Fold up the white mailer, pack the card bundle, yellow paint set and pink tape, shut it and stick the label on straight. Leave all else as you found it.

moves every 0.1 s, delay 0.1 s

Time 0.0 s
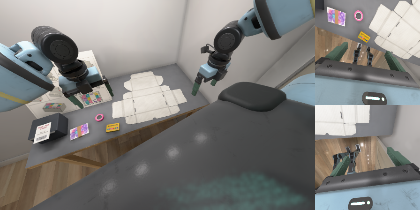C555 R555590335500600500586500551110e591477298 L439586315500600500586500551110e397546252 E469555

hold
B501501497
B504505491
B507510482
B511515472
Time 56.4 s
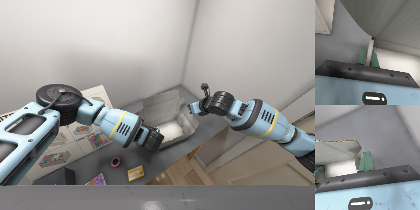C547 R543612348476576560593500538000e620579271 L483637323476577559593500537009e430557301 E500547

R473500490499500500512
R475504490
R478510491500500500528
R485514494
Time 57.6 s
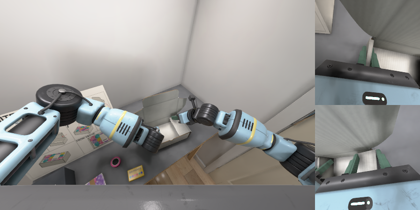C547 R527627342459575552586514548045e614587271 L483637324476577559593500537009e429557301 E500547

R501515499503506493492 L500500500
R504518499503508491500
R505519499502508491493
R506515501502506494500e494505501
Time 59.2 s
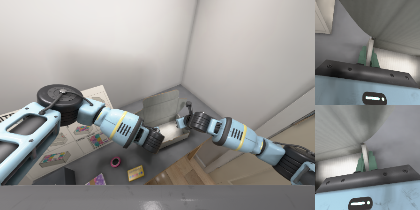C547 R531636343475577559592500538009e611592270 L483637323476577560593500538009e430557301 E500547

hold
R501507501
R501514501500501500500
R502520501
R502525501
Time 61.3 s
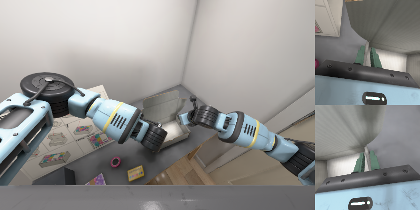C547 R534621339476577559592500538010e614587271 L485620319476577559593500538011e429548302 E500547

R536476489489495495500 L480477467489505497500e466483494
R546485493486493494500 L470487463485507496500e450488489
R550489495485492493500 L467491462484507495500e446490484
R545491496486492493500 L470493465485507495500e450491481
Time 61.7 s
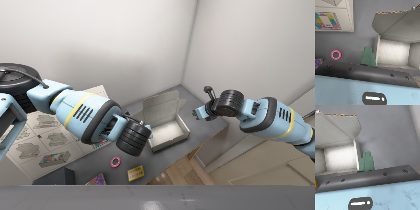C547 R551612335478587543589500546000e625574268 L475611304485587546596500530000e415540299 E500547

R527495498491496496500 L482496479490504497500e469496486
R509499499 L494499493
R501501500
hold
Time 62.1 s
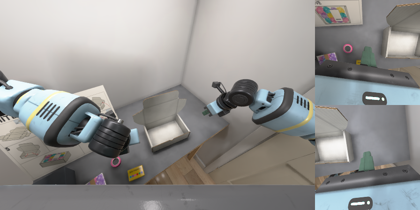C547 R561610335481593533586500550000e630568266 L469609296491593537597500525000e401538293 E500547

L500501500
hold
R500496500e498503499 L500497501e496510498
R500486501501499500500e495502497 L500488501501500500500e491525492
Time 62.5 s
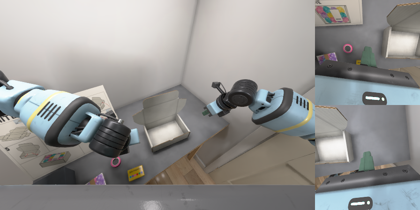C547 R561610335481593532586500550000e629568266 L469609296491593536597500525000e401539294 E500547

R500477502e491497495 L499479501502500500500e490530485
R500475501501500500500e489493493 L499476501e492526480
R500482499e489492492 L499481500e496524476
R500493499499500500500e489497492 L500491499499500500500e499529476
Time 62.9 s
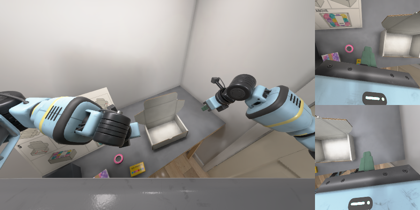C547 R561608342480592534586499551000e626576271 L469608303491592538597499525000e397558294 E500547

R501504499498500500500e490507495 L500502499498500500500e502535481
R500508498 Le503527490
L500503499
hold
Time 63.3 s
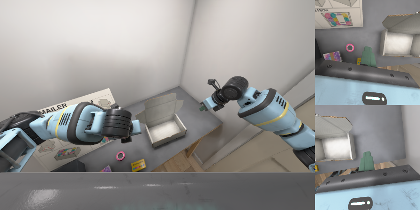C547 R561613345480593532586501551000e622581272 L468612307491593536597500525000e397574290 E500547

hold
B499499500
B497495500
B492488501
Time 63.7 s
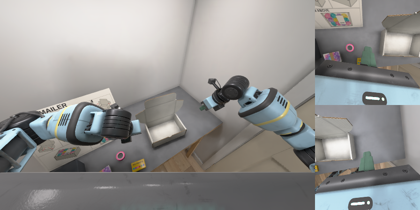C547 R561612345481593532586500551000e623581272 L469612307491593536597500525000e398574290 E500547

B486480501
B481474501
B479471501
B480472501
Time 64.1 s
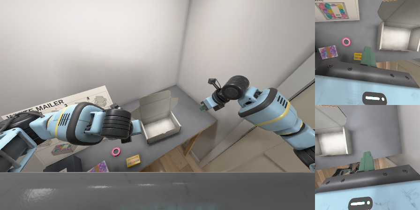C547 R561612345481593532586500551000e623580272 L469612307491593536597500525000e398574290 E500547

B483477501
B488483500
B494491500
hold
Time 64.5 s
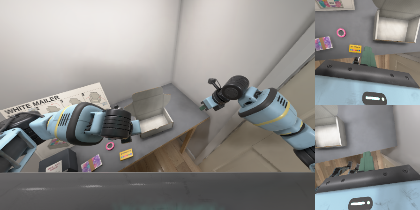C547 R561612345480592533586500551000e621581273 L468612307491593537597500525000e396574291 E500547

hold
hold
hold
hold
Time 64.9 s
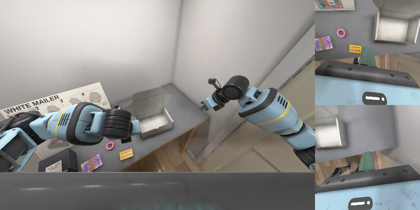C547 R561612345481593532586500551000e623581272 L469612307491593536597500525000e398574290 E500547

hold
hold
L496502501500502500540
L480510502498511501540e471489485
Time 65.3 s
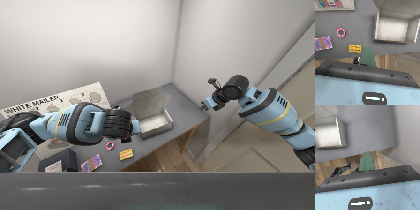C547 R561612345481593532586500551000e623580272 L469612307491593536597500525000e398574290 E500547

L462518502496520501540e448483468
L453521503496524501540e442484455
L452522501496525502540e449485451
L454520495495526502540e456482449
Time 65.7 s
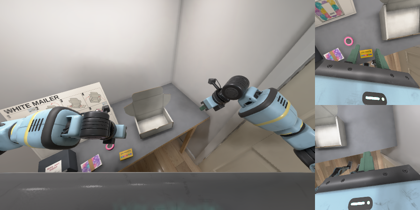C547 R561612345481593532586500551000e623581272 L452620308500594533600502495052e380569278 E500547

L457518487495527502531e462481449
L459515480495527502500
L461513474495527502500
L463515471496527502500
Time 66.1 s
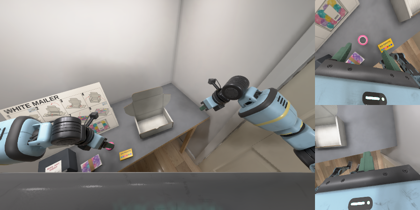C547 R561612345480593532586500551000e623581272 L435626302508597525592503460091e363561255 E500547

L464519469496526502500
L468524468495524502500
L474525471496520502500
L485516482498512501500
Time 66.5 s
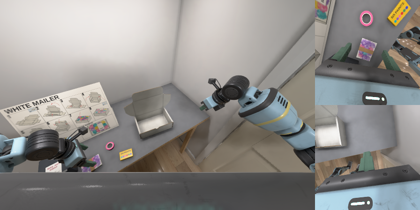C547 R561612345480593533586500551000e623580272 L420635289513598514570501428091e356553236 E500547

hold
L500500500
hold
hold
